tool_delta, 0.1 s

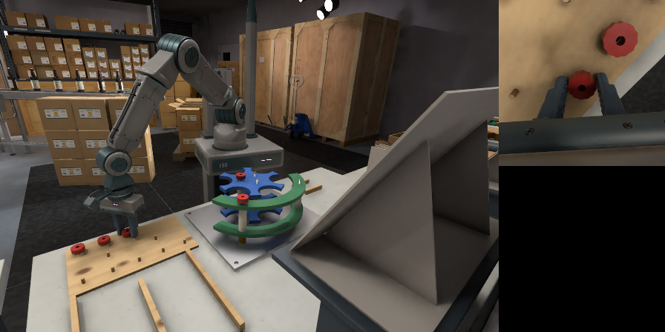R -351 453 619, 0 100 1, -97 0 24, 35. Base. Camera 470, 1 36 93, 100 -2 0

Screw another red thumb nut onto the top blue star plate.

R500500500500500500465 B500500500
